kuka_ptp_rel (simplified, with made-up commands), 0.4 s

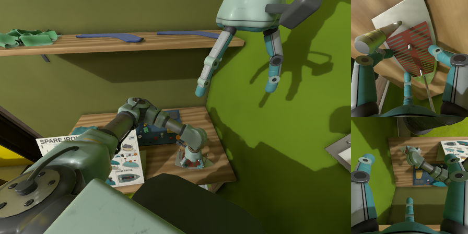R joints 161 -3 -132 82 -43 100 109, 382 22 556, 0 0 -100, 0 100 0, 142, tips 0 -82 147, 71 41 147, -71 41 147. L joints 73 25 -106 107 91 -87 -45, 420 73 25, 1 0 -100, 93 36 1, 77, tips 0 51 146, 34 -26 146, -37 -28 146. Torso joints 396. Base. Camera 113 23 678, 64 31 -70, 42 -91 -1

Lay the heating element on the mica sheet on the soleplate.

L: GRIP(100.9)
L: SET_thumb({thumb_x 0.0, thumb_y 26.2, thumb_z 2.9})
L: SET_index({index_x 28.2, index_y -15.3, index_z 3.6})
L: SET_middle({middle_x -32.1, middle_y -17.6, middle_z 4.7})
